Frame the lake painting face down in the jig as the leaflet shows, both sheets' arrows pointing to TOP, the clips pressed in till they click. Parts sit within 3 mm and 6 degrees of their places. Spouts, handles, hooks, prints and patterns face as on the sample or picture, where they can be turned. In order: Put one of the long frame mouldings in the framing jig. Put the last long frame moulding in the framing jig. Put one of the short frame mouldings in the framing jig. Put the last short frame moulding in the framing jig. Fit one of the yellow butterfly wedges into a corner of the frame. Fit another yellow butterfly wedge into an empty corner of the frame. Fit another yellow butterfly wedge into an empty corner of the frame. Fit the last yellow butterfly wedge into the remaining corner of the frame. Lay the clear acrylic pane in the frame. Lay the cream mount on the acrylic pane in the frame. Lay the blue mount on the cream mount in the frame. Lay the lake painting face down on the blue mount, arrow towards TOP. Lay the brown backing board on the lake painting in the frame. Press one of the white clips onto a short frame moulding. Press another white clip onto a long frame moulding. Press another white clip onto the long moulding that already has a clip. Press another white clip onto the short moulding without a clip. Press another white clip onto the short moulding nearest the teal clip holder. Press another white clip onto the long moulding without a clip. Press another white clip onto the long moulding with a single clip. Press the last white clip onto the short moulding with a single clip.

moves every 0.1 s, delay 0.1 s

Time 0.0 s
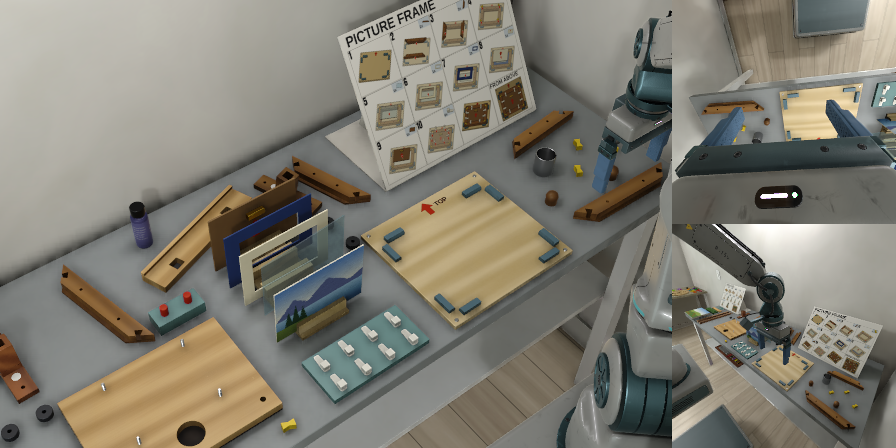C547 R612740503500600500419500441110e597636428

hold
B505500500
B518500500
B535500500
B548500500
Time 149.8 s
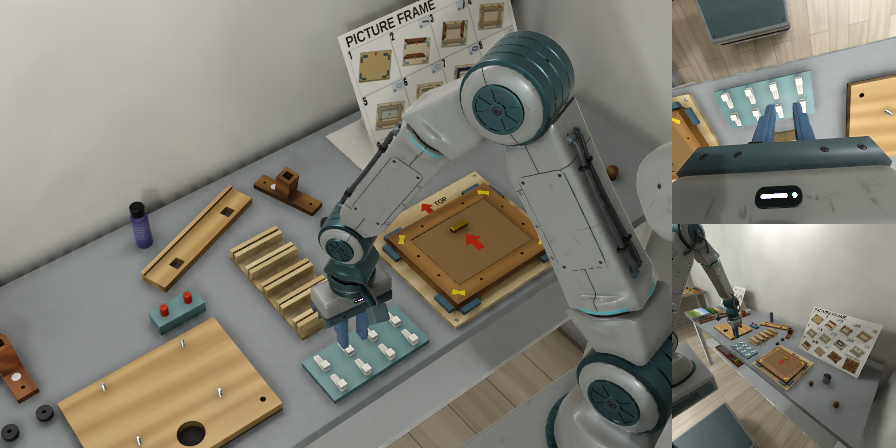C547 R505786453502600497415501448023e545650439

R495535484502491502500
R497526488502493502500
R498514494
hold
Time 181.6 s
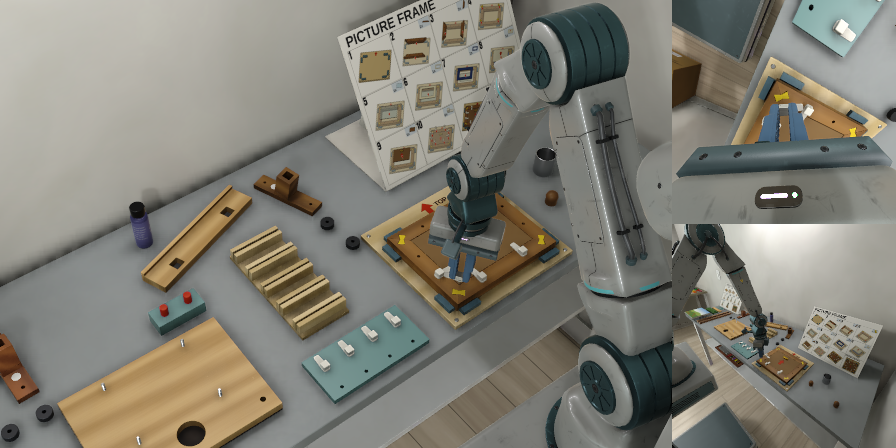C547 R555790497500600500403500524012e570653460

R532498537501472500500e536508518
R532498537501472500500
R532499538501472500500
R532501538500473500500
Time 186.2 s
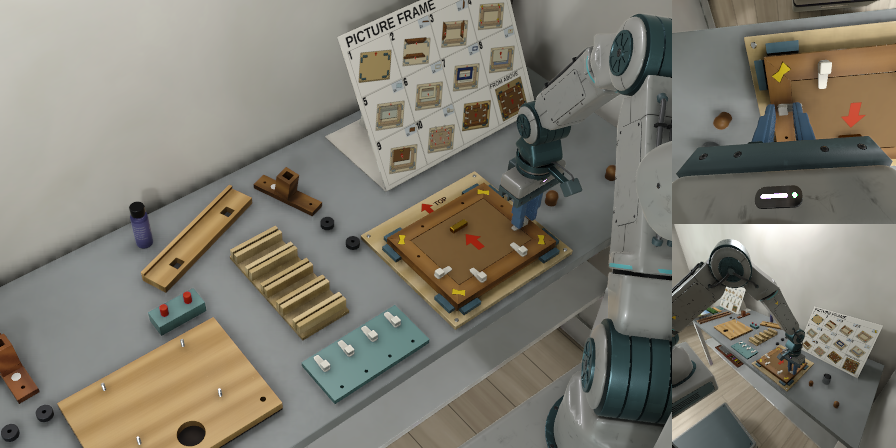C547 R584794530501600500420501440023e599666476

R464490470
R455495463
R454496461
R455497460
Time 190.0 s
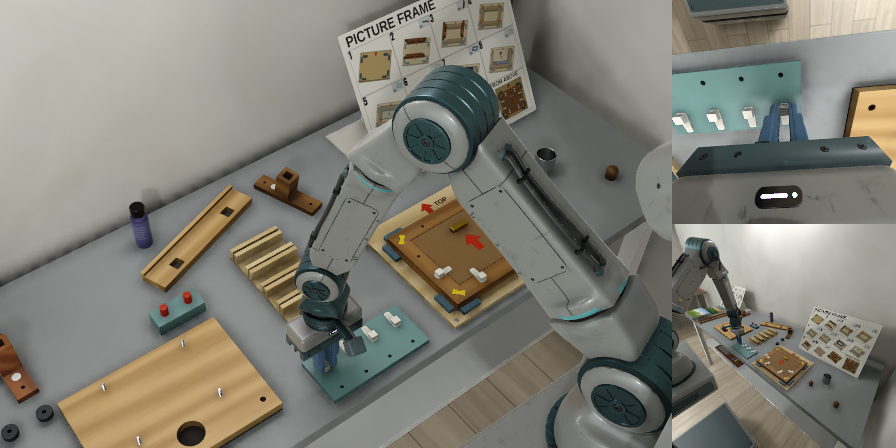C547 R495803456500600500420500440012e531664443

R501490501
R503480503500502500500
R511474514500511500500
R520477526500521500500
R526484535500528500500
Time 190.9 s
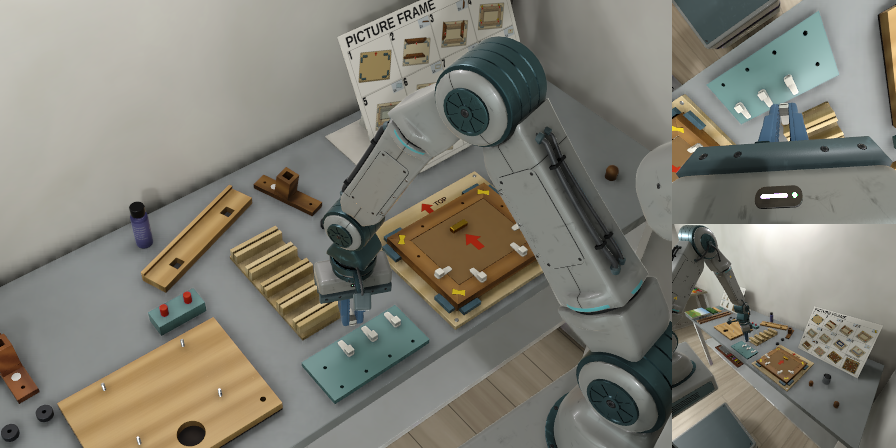C547 R509791475501600500401501488012e544656447

R528499539500531500500e515502517
R528499538500531500500
R528499538501531500500
R528500538501531500500
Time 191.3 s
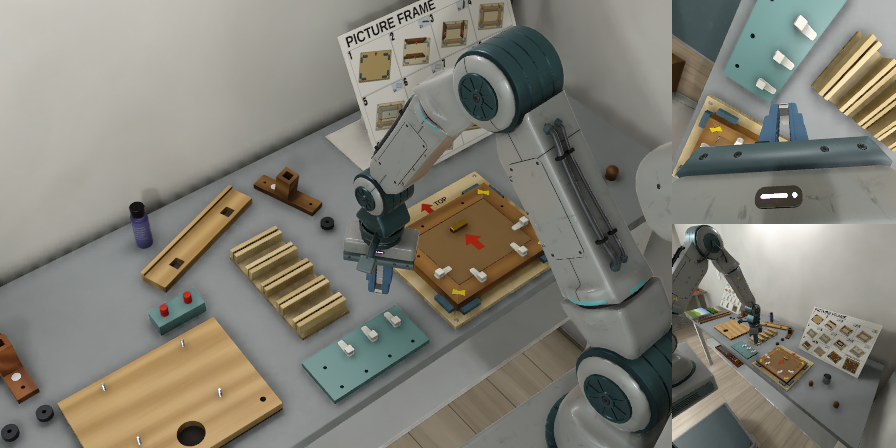C547 R520790490500600500405500530012e550657454

R528503538501531499500
R527506537500530499500
R525508534500527500500
R521508528501522500500
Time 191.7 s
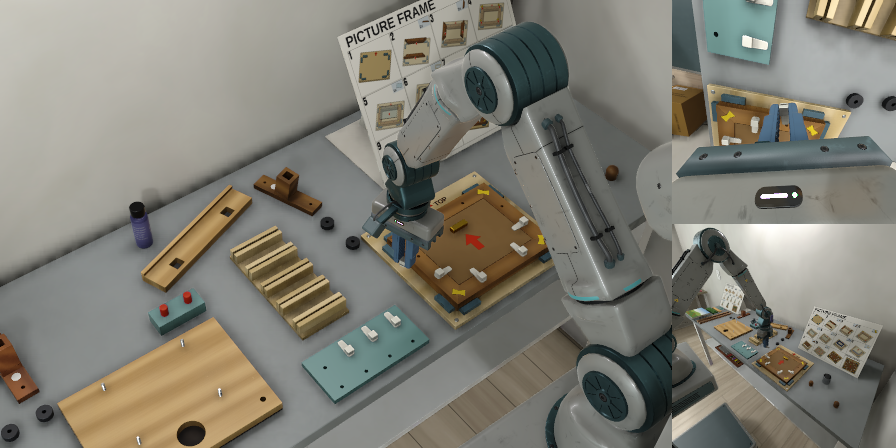C547 R531792505501600500426501567012e552660460

R515507520501516500500
R507503511500509500500
hold
hold
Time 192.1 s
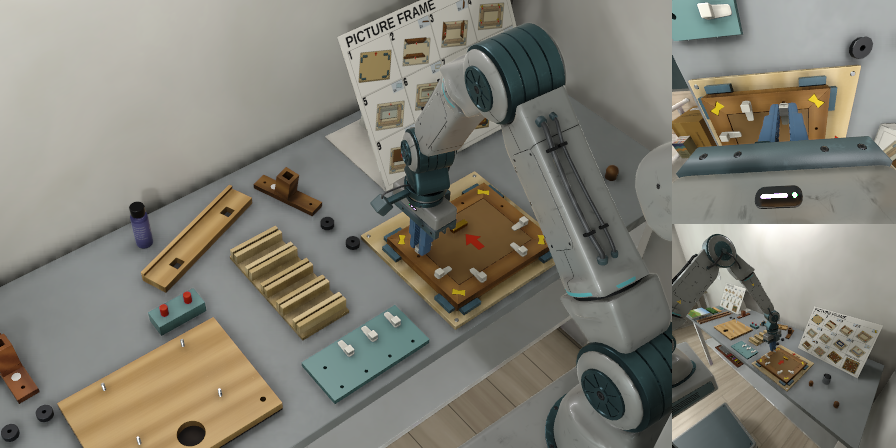C547 R536794512501600500440501580012e552663463

R500500499
hold
R500502499
R499505498
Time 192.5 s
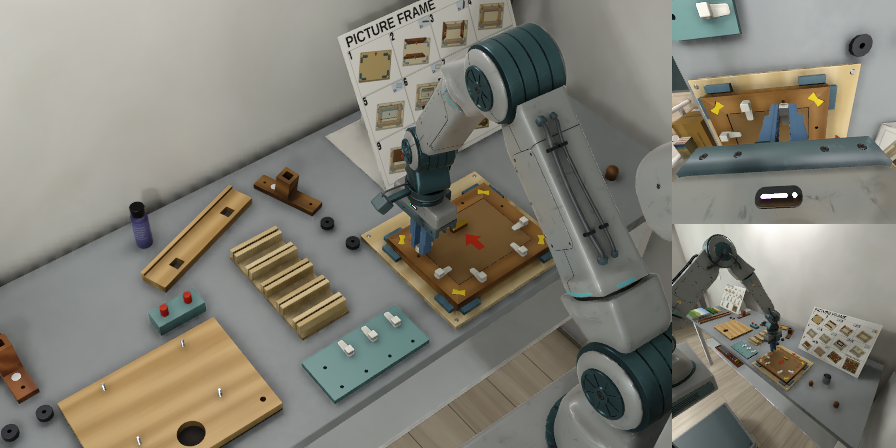C547 R536794512501600500440501580012e552663463

R498507498
R499507499
R500505499
hold
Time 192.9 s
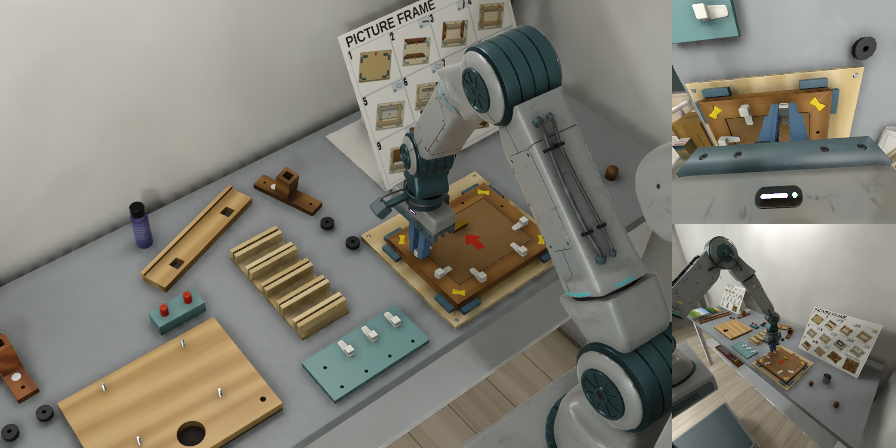C547 R536797511501600500440501580012e552664464

hold
hold
R500504500
R500509500
R500511500
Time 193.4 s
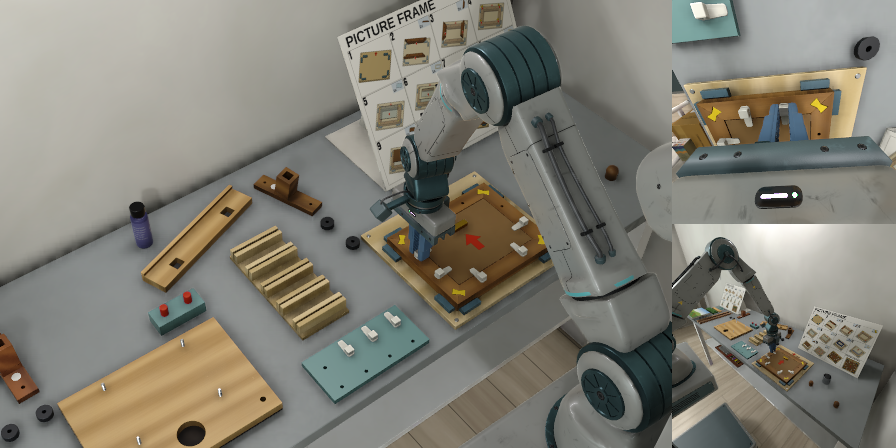C547 R536797511501600500440500580012e551665465

R500514500
R500517500500500500500
R500519500
hold
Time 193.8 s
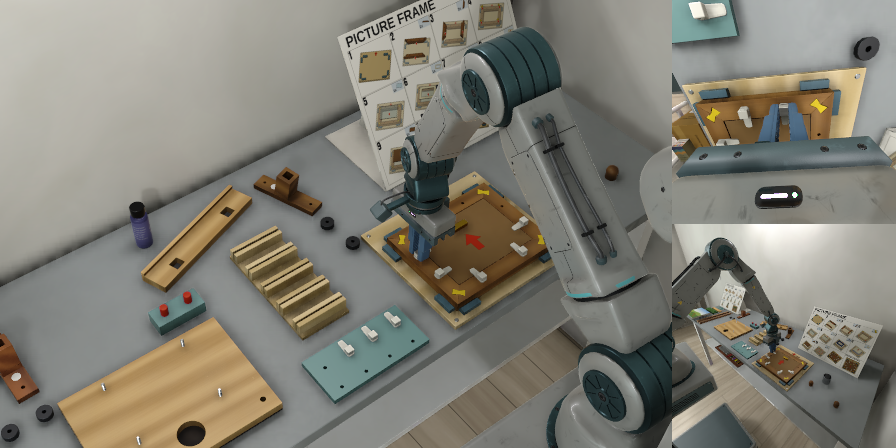C547 R536798511500600501440500580012e551665465

hold
R500514500
R500510500
R500506500
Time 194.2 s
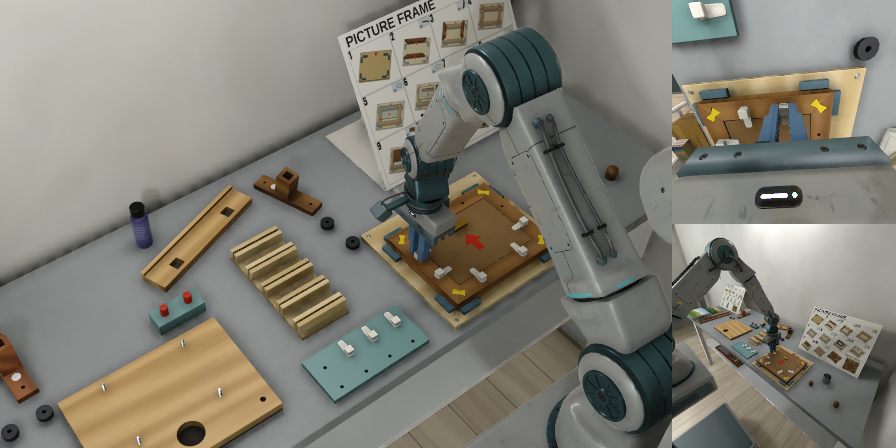C547 R536798511500600500440500580012e551665465

R500502500
hold
R500501500
hold
hold
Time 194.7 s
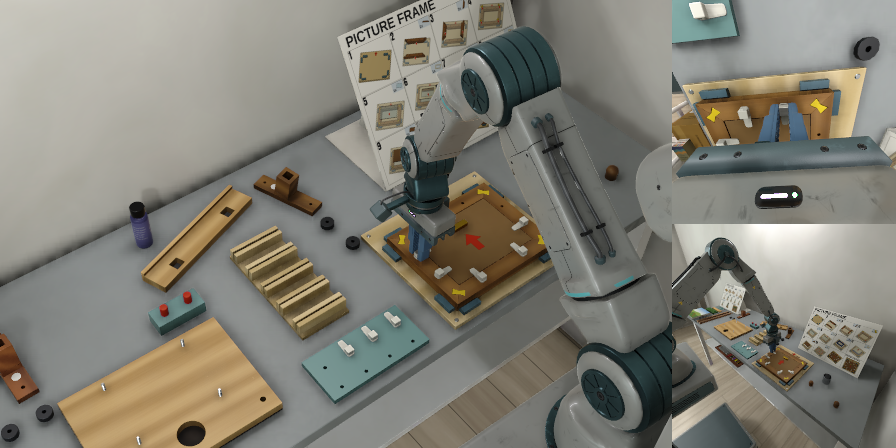C547 R536797511501600500440500580012e551665464

R500501500500500500511
hold
hold
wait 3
R500492499
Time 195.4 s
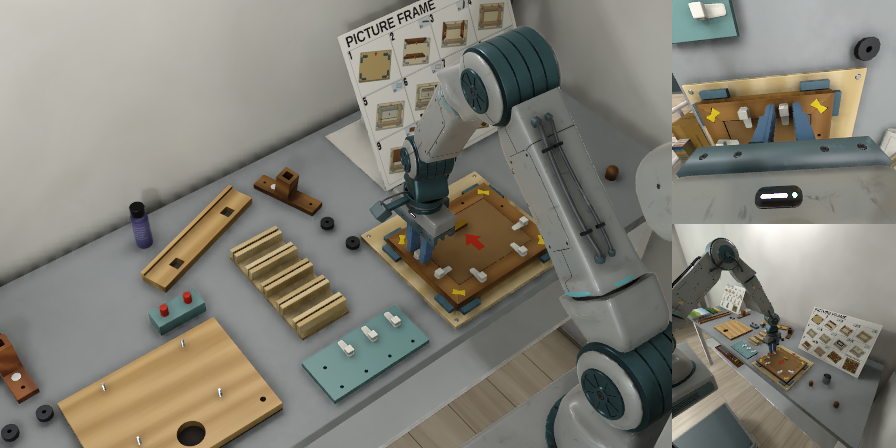C547 R536798511501600500440500580023e551665465

R497484495
R489482482
R480488468
R474494458
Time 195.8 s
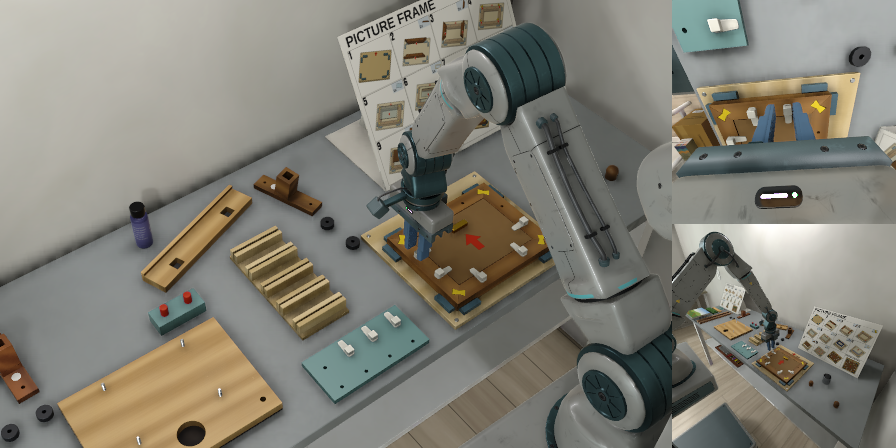C547 R532792505500600500440500580023e550660458

R473497456
R473499455
R472501455
R472503455
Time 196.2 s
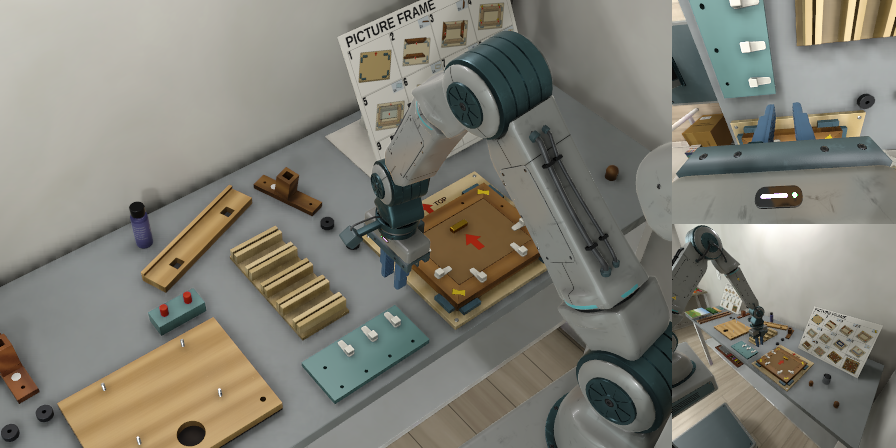C547 R521791487501600500440500580023e543656447

R472505456
R474509458
R476512461
R481512470
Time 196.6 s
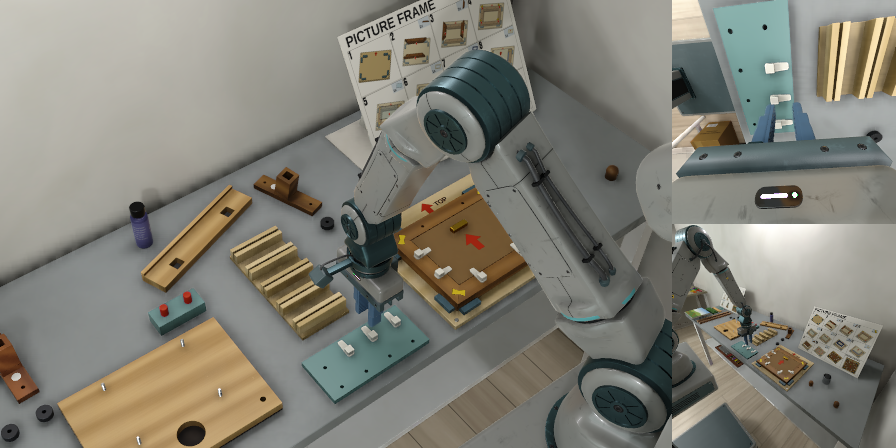C547 R510795470501600500440500580023e535657438

R487509479
R494505489
R498502496
hold
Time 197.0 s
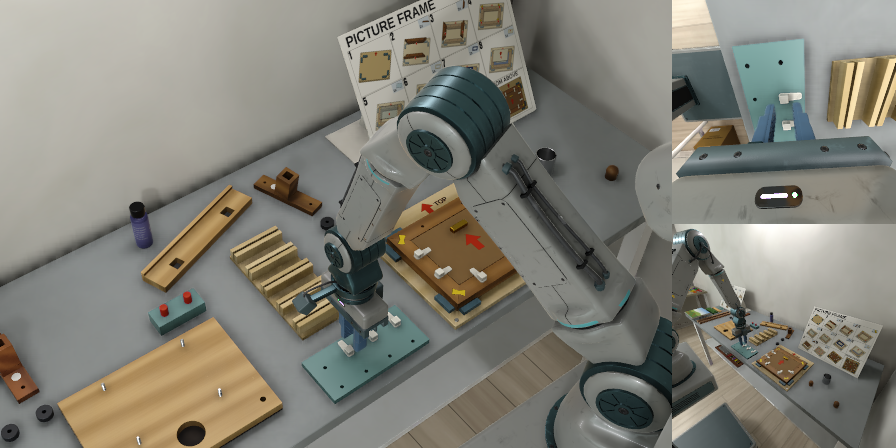C547 R506797464500600500440500580023e532658436

hold
hold
R498505499
R495510497500500501500
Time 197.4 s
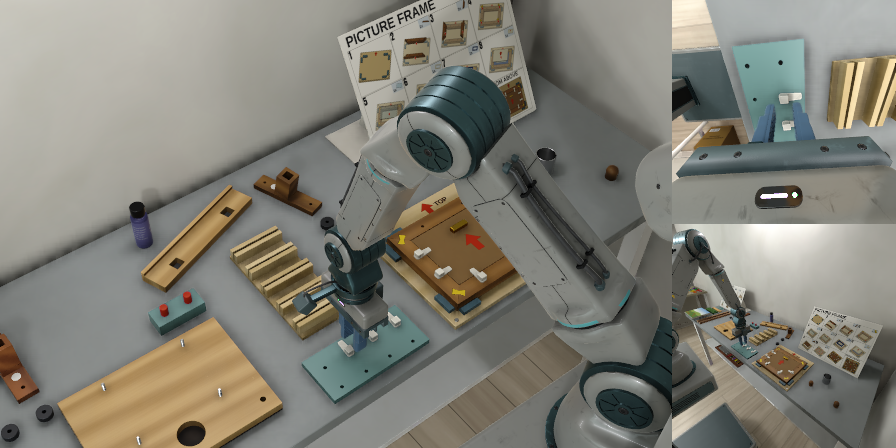C547 R506798464500600500440500580023e532659436

R495514497
R497513499
R500508500
R500503500
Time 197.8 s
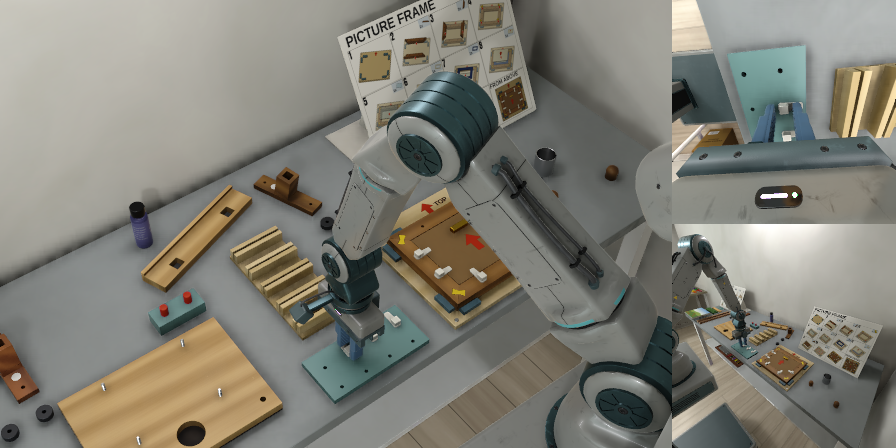C547 R505802464500600500440500580023e529662438

hold
hold
hold
R500500500500500500478
hold
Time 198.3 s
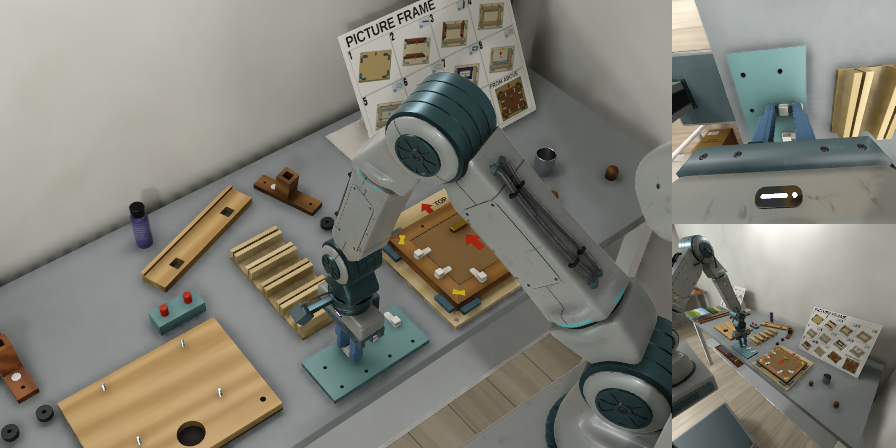C547 R505802463500600500440500580022e529662438

hold
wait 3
R500489501500499500500
R501479503500497500500
R505476509500487500500e518484500
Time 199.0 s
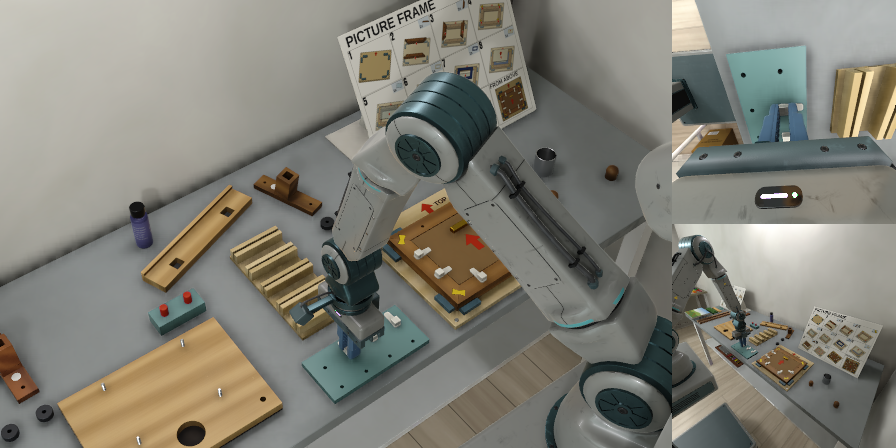C547 R505800464500600500439500579012e531659436

R509482516500477500500e521488511
R511488521500471500500e521492517
R512490523500469500500e520495518
R512493523500469500500e519497519
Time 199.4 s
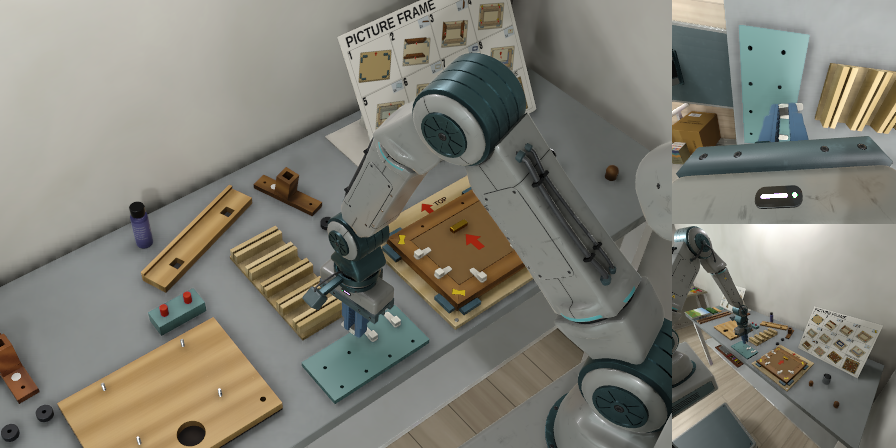C547 R508793470499600500418499557012e539656442

R512495523500469499500e518499519
R511497522500469500500
R511498522500468500500
R512498523500468500500
